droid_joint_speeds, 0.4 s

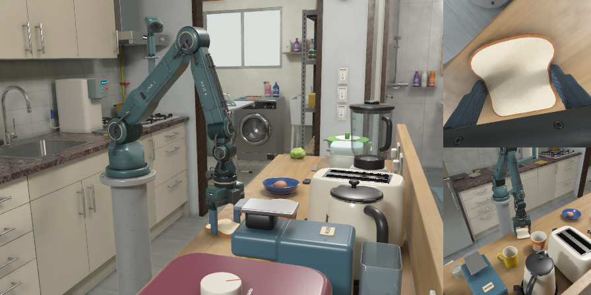R joints 28 41 128 0 11 18, 309 -167 14, 0 0 -100, 72 70 0, 82. Camera 301 -1339 483, 0 98 -20, 100 -1 -2

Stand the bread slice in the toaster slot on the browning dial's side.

[0.25, -0.01, 0.06, 0.00, -0.04, -0.04, 0.25]
